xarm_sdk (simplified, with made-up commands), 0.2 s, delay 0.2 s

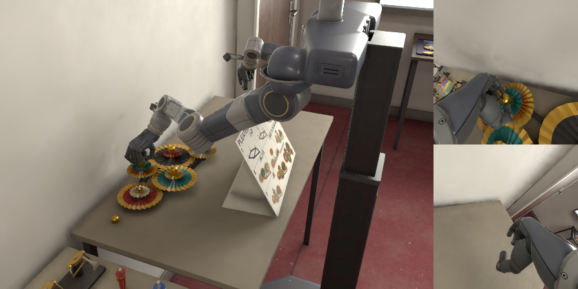R 438 -480 1000, -1 1 -100, 53 -85 -1, 22, tips 17 21 106, 17 73 107, 7 43 74, -10 40 66, -21 39 60. L 626 52 882, 0 0 -100, -66 -75 0, 11, tips 17 -28 106, 17 -66 107, 6 -44 71, -10 -41 63, -21 -40 57. Base. Camera -148 1166 1735, 34 -79 -50, -92 -40 0
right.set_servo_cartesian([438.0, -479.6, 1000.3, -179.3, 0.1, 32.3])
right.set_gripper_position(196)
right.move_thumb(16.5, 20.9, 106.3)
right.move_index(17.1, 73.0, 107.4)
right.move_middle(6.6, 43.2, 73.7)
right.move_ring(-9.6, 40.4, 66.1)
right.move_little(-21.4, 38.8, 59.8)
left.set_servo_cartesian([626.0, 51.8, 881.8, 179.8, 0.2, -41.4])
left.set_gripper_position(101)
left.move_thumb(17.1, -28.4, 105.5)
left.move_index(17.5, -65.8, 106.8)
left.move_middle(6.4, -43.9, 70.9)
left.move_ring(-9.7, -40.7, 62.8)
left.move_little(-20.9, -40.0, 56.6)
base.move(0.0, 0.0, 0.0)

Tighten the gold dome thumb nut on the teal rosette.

right.set_servo_cartesian([437.6, -479.1, 1000.8, -179.3, 0.1, 32.2])
right.move_thumb(16.6, 20.9, 106.3)
right.move_index(17.1, 72.8, 107.4)
right.move_middle(6.6, 43.8, 73.1)
right.move_ring(-9.7, 40.5, 65.6)
right.move_little(-21.2, 38.8, 59.9)
left.set_servo_cartesian([627.9, 53.5, 881.7, 179.5, 0.0, -85.1])
left.set_gripper_position(0)
left.move_thumb(18.2, -35.1, 103.7)
left.move_index(18.5, -57.7, 104.9)
left.move_middle(6.4, -43.9, 65.8)
left.move_ring(-9.7, -40.7, 59.3)
left.move_little(-21.1, -40.5, 53.4)
base.move(0.0, -0.1, 0.0)
